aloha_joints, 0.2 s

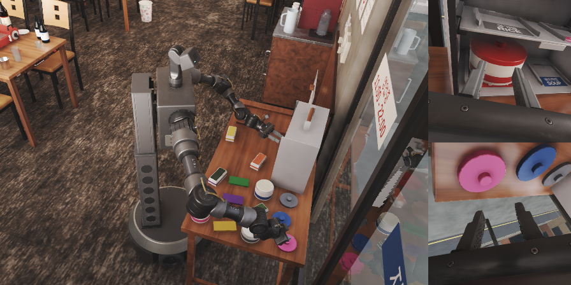R joints 24 86 -42 82 -33 23 -97, 503 -622 110, 62 35 -71, -25 94 24, 46. L joints 60 28 -100 84 23 -10 -112, 672 32 96, 70 -70 -15, -71 -71 0, 40. Torso joints 697. Base. Camera -28 -1447 1411, 15 74 -66, 99 -14 7
[1.051, 0.494, -1.751, 1.472, 0.400, -0.178, -1.959, 0.37, 0.421, 1.505, -0.733, 1.430, -0.575, 0.410, -1.700, 0.42, 0.697, 0.000, 0.000, 0.000]

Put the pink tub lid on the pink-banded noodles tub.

[1.051, 0.494, -1.751, 1.472, 0.400, -0.178, -1.959, 0.37, 0.460, 1.461, -0.741, 1.389, -0.611, 0.394, -1.902, 0.42, 0.697, 0.000, 0.000, 0.000]
